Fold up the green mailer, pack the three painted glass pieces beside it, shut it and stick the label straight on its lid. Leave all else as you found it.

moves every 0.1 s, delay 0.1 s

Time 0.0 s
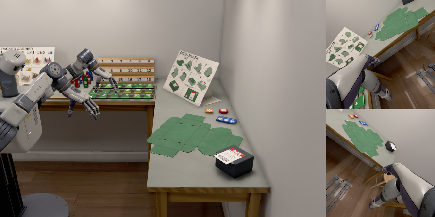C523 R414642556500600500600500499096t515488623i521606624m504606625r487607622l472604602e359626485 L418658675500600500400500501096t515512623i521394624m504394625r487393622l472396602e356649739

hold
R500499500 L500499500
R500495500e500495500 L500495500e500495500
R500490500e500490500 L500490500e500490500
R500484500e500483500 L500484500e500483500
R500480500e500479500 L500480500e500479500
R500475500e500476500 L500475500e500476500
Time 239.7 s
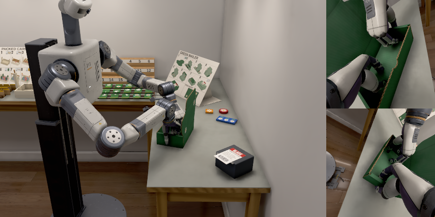C523 R506692586496598483532517593008t515532624i523554623m506555622r490543552l478542551e451649509 L517693620502600506444496583029t515476624i524432625m506431625r490460566l478461560e461652707

Rt500495500i500506500m500506500r500500501 Li502485502
Rt500488500i501514502m500514502r500499504l500498504
Ri501514502m500513503r500497510l500499503 Li502485502
Rt500494501i501511502m501510503r500498512l501498506
Ri500506501r499499516l501500503 L498521503i502485503
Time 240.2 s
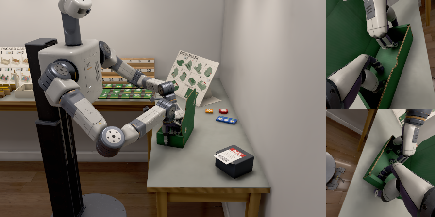C523 R506692586496599484532517593034t515520624i524569625m506570624r490541554l478541554e450649509 L517694620502600506444496583030t515476624i524431625m506431625r490460566l478461560e461652707

Rm500502500r499500514l500500503
Rr499501516l500500502
Rm500501500r500501509
Ri500501500r500501507 Li502484502
Rr500499503l501500501 Li502483502
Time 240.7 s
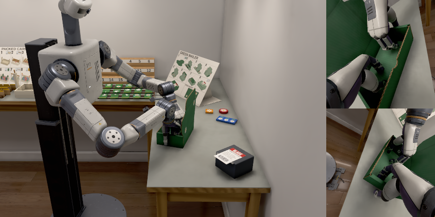C523 R505692586495599484532517593038t515520625i524573625m506573625r490542572l478540558e450649509 L517693620502600506444496583029t515476624i524432626m506431625r490460566l478461560e461652707

hold
Rr500498502l501499501
Rr500498501 Li502483502
Rr501497500
R502504495503502500500
R501502493510504497500r501497499 Li502482502
R500495491513505496500 Li502482501
R499486489512505496500r500496498
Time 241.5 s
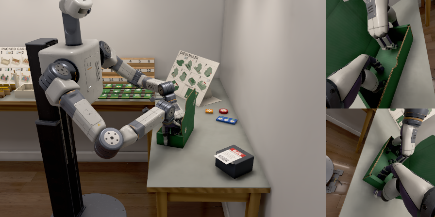C523 R505692586498600492535508593038t515520625i524573625m506573625r490542571l479539559e447651506 L517693620502600506444496583031t515476624i524430626m506431625r490460566l478461560e461652707

R498477491508503497500r500496497
R495474494505502499500
R492471496504502501500t500497500i500503500m500503500 Li501486502
R489469494504503503500r500500499 Li501486503
R490474481504506506500
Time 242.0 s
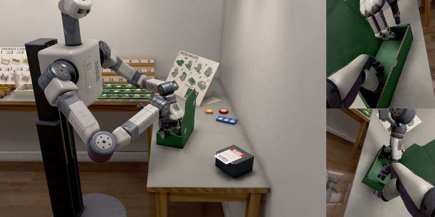C523 R502680584500600500538500593041t515519625i524575625m506575625r490538569l479539559e444650501 L517694620502600506444496583031t515476624i524429624m506431625r490460566l478461560e461652707

R492483465506510509500m500501500r500501499
R496491452508513512500
R499495448509514514500r500501499 Li501486502
R509494453509513514500r500501499 Li501486502
R524493461509513514500
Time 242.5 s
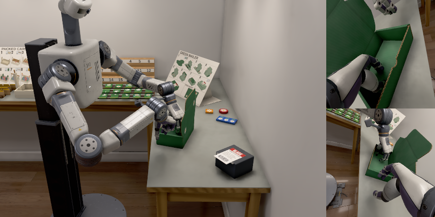C523 R498672565484598515555497583044t515517625i524576625m506576625r490539567l479539559e432645488 L517693619502600506444496583030t515476624i524430625m506431625r490460566l478461560e461652707

R540490469509513513500r500501499 Li501487503
R552489475508513513500
R558488479508513512500
R559488480508513512500
R548491484506510510500 Li501486501
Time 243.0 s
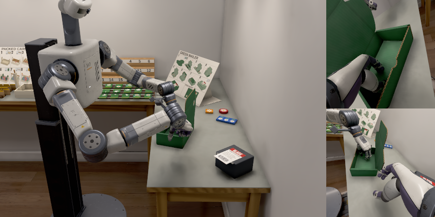C523 R516667554471590531570498571044t515517625i524576625m506576625r490540567l479539559e439642490 L517693619502600506444496583030t515476624i524431627m506431625r490460566l478461560e461652707

R529496491
R512500498501502502500
hold
hold
hold
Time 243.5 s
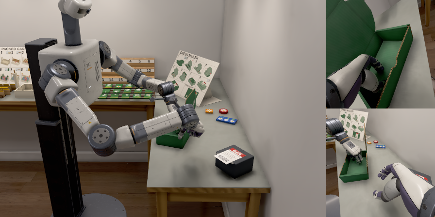C523 R524664551468587538575500566044t515517625i524576625m506576625r490540567l479539559e447639495 L517693619502600506444496583030t515476624i524430626m506431625r490460566l478461560e461652707

hold
R504504500
R504504500 Li502487501
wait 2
Li501488502
hold
L498520505
L498515505i501489503
L499509504
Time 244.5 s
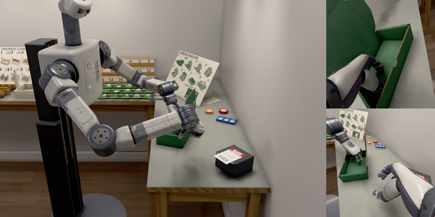C523 R525664551468587538575500566044t515517625i524576625m506576625r490540567l479539559e447639495 L517694620502600506444496583031t515476624i524429625m506431625r490460566l478461560e461652707

L499505501505501502500
L500503496504503502500i500491502
L501504490503504501500i500492501
R502501502 L501505486502505501500i501493501
R507501515 L500509488502504501500
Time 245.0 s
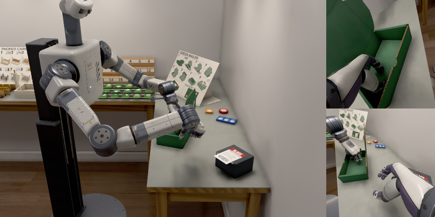C523 R525664551467587538575500566044t515517625i524576625m506576625r490540567l479539559e447640495 L517693619501600509447493584031t515476624i523428627m506431625r490460566l478461560e462652705

R512501531499501501500 L499514493i501493500
R516501542499501502500e521496522 L499519499501501501500i501493500
R516501544 L499522502i502492501
R512501539500501500500 L498522503
R504501533502502497500
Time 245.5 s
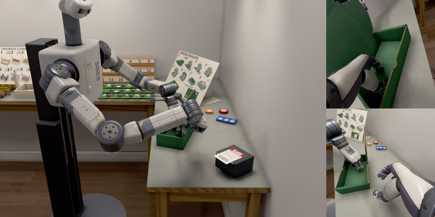C523 R530664566466586537576502565044t515517625i524576625m506576625r490540567l479539559e455638504 L517694615502600507450495586029t515476624i523433624m506431625r490460566l478461560e463653703

R495500522503502495500 Li502488503
R487500512504502493500
R483499506505502492500 Li503486503
R481501505506502490500
R479503506508501488500t503499500 Li503485503m500498500
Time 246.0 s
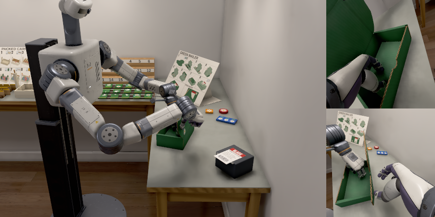C523 R526663574476587543578490562043t512518624i524576625m506576625r490540567l479539559e448645501 L517694615503600506450496586028t515476624i523434624m506431625r490460566l478461560e463653703

R478505507509502487500 Li503484503
R480508507510507491500t506498500 Li503483503
R484509507510513496500t506496500 Lm500499501
R488509509510517502500t508495501 Li503482503
R494508511509518504500t507497501 Li503480504
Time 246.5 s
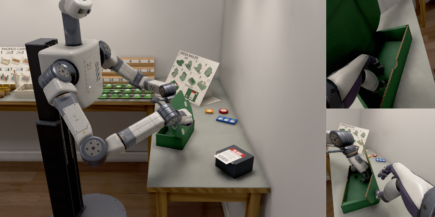C523 R517665577495583556581471551044t512517624i524576625m506576625r490540567l479539559e432654496 L517694615502600507450495586027t515476624i524436624m506431625r490460566l478461560e463653703

R500507515508518506500t509498501 Li503478504
R503507518507518508500t511499501 Li502476503
R507505521507519508500t513501501 Li502475503
R511502518506519507500t509502500 Li502474503
R515500515505518506500t506503500 Li502474503
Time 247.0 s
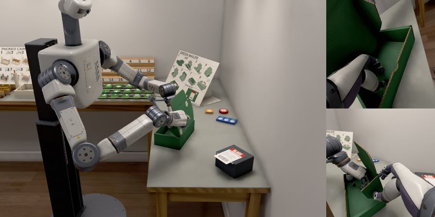C523 R517665583505576564594474523047t518514625i524576625m506576625r490540567l479539559e428661501 L517694615502600507450495586028t515476624i524435624m506430625r490460566l478461560e463653703

R516500512504516505500t499507500i500497500m500497500r500500499 Li502474502
R514500508502511503500t496509499i500496500m500496499r500500497l500501498 Li502473502m500499501
R508503505501505501500t496510499i500495500m500496499l500500497 Li502472502
R500505502501500494500t496500500i500502500m500503500r500500501l500500501 Li502472502
R493508501501498487500t497497500m500504501l500500502 Li502471502m500500501
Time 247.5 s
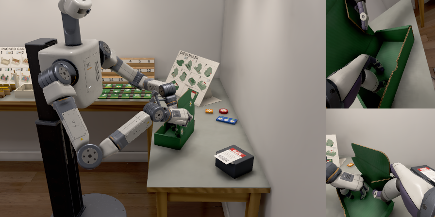C523 R521664587513574566597478505037t517520624i524572625m506572624r490540564l479539557e428666508 L517694615502600507450495587028t515476624i523435624m506430625r490460566l478461560e463653703

R489510501501498483500i500504500l500500502
R489510501501497482500t498498500r500500501 Li502470502
R491511500502496484500r500500501
R493511499501495486500t499501500 Lm500501501
R496510499501497491500t500502500 Li502469501
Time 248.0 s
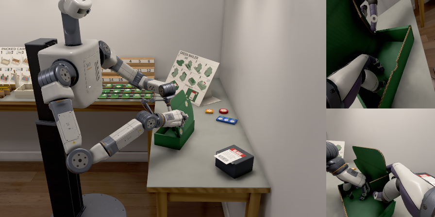C523 R516666588527568568589455509047t514515625i524576625m506576625r490541567l479539560e418668505 L517694615502600507450495587029t515476624i523435624m506430625r490460566l478461560e463653703

R501507500500499497500t500503500
R505503500500500505500r500500499 Li502468501
R509499498498501511500i500496500 Lm500502501
R511497497497501514500t501502500i500495500
R511497497497501515500i500494500e521491499 Li503470501
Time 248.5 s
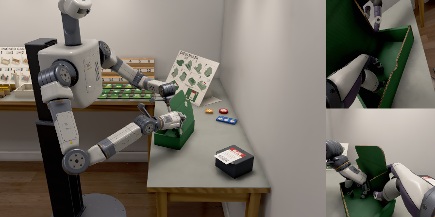C523 R515667587528567569588453510047t514516625i524580625m506576625r490540566l479539560e418667503 L517694615503600507450496587030t515476624i523433624m506429625r490460566l478461560e463653703

R509498497t501503500
R506500498499500505500t501503499i500495499
Ri499495499 Lm500502501
Rt501503499 Li503471501
Rt501503500
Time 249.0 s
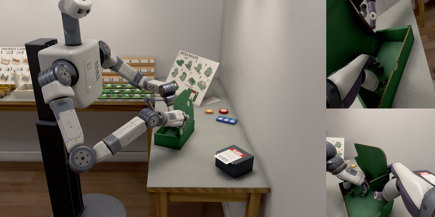C523 R517666586519572567593465511045t515517624i524577625m506576625r490540566l479539560e423665503 L517694615503600506450496587030t515476624i523432624m506430625r490460566l478461560e463653703

R502502495499500504500 Lm500503501
R499500488498499510500t501503500i500495500 Li503472501
R498498480495496513500
R499497475494491511500
R499499470494488508500
R496500465495488505500t500499500 Li503474502
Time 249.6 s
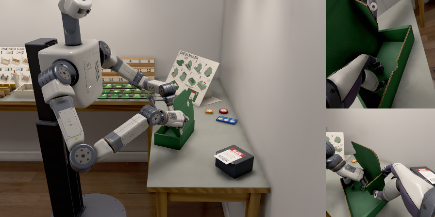C523 R515665579505577563596479519041t515519624i524575626m506576625r490540566l479539560e427656494 L517694615503600506450496587029t515476624i524430624m506432626r490460566l478461560e463653703

R491500459496491502500i500498499 L499516501504500503500i503475502
R486500455 L498506498505502503500i503476502m500499500
R480500458496500501500t500501500i500498500m500499500 L497497494504504502500m500499500
R472498465490503501500t500508499i500497500m500496499r500500498l500500499 L496487489503505501500i502478501m500498499
R466496477484505501500t500502500i500501500m500498499r500500499l501500500 L496477490500504500500
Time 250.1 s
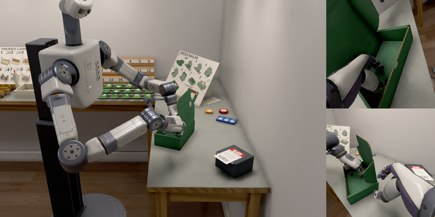C523 R508665560497581558594484528040t515519624i524572625m506576625r490540566l479539560e417647481 L516693614501600508453493588039t515476624i526412627m506432626r490460566l478461560e465652702

R464494490481505501500t500509499i500497500m500495499r500500498l500500499 L494466495497502498500i498513500
R465494499480506501500t500501500i500500501m500499500r500500501l500500501 L489462502493501496500i498521499
R467494502480506501500t500508499i499496500m500496500r500500499l500500499 L483462506490501495500i498520498
R469495501480507501500t500495501i500502500m500501501r500500501l500500501 L483468517489501495500t500519500i499491498m500481500
R469495501480507501500t500495501m500501501r500500501 L487475535491502497500t500521500i500483499m500479500
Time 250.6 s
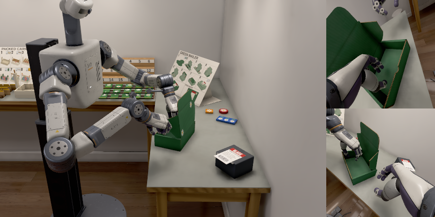C523 R493663555499594534597492524029t515526623i523570625m506572624r490540565l478539559e413642476 L512679613505600501455501590032t515476624i524427626m506431625r490460566l478461560e465649706

R468495501479507501500 L494483552493504499500
R469495502479506501500 L499488562494504501500
R477497501483505501500 L506492562495500502500
R488499501490503501500 L513494558496493502500
L519497547497486502500
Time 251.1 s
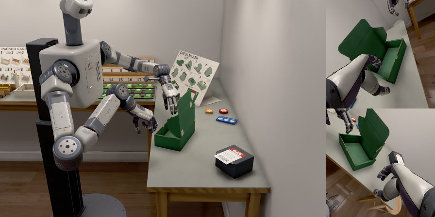C523 R478660555501600502599499514036t515521624i524572625m506572625r490540566l478539560e421642479 L510669637507599488458513590072t515497624i524410625m506410625r490460566l478461560e448626731

L521500536498481502500
R500501500 L521503525499479502500
L521504518500478502500
L521504514500478502500
L521505511500478502500
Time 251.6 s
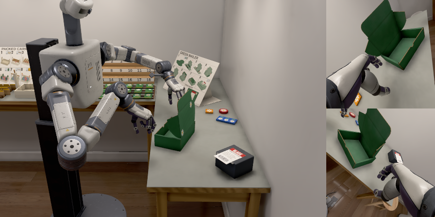C523 R478660554500600500599500513036t515521624i524572625m506572625r490540566l478539560e422643480 L519669651508599488435514575072t515497624i524410625m506410625r490460566l478461560e444620734

L520504510501478502500
L520504509501477502500
L520504509501478501500
L520505508500478501500
L520505508500478501500
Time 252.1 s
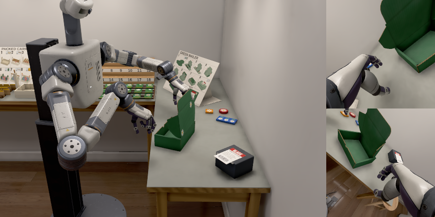C523 R478660554500600500599500513036t515521624i524572625m506572625r490540566l478539560e422643480 L530672656508599491411511544072t515497624i524410625m506410625r490460566l478461560e447629730

L521504508501477502500
L521504509501478502500
L521504509501478502500
L520505509501478501500
L520504508501478501500
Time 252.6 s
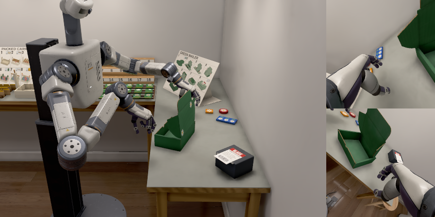C523 R478660554500600500599500513036t515521624i524572625m506572625r490540566l478539560e422643480 L539674660507600495401508510072t515497624i524410625m506410625r490460566l478461560e453639722

L520505508501478502500
L521504508501478502500
L521505508501478502500
L520504509500478501500
L520504509500478501500
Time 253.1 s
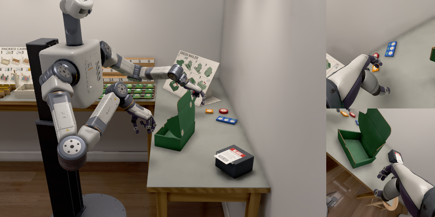C523 R478660554500600500599500513036t515521624i524572625m506572625r490540566l478539560e422643480 L549676664506600498403505475072t515497624i524410625m506410625r490460567l478461560e461647711

L520504509501478502500
L521504508501478502500
L521505508501478502500
L521505509501478501500
L520504509501478501500
